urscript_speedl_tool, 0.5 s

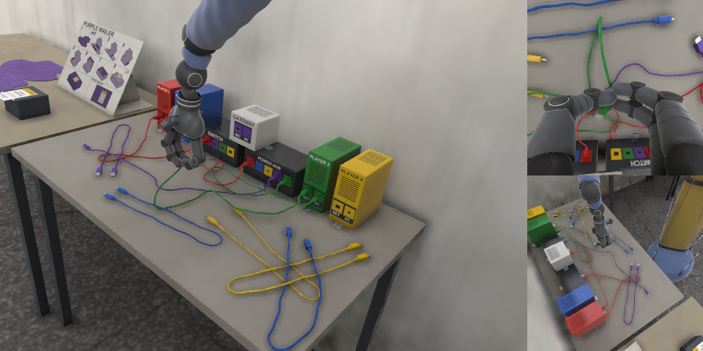R -162 585 1044, -8 100 6, -76 -10 64, 0, tips 0 -9 159, 15 4 160, -15 6 162. Base. Camera 673, 5 50 87, 99 -11 0

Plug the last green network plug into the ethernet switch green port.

speedl(in_tool([-0.163, 0.075, 0.056, -0.06, -0.03, -0.99]), a=5)
rq_move(255)
set_thumb([0.000, 0.000, 0.000])
set_index([0.000, 0.000, 0.000])
set_middle([0.000, 0.000, 0.000])
set_base([0.000, 0.000, 0.000])
